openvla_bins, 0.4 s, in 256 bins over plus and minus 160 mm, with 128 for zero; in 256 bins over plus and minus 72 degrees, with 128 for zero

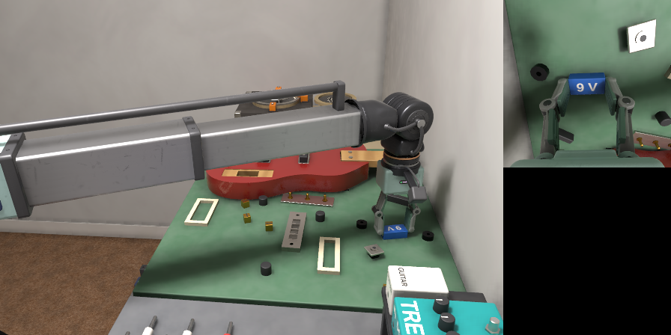R 282 113 877, 6 90 44, -100 8 -4, 47. Base. Camera 526, -5 -90 -44

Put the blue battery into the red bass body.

121 109 124 128 124 126 99 128 128 128
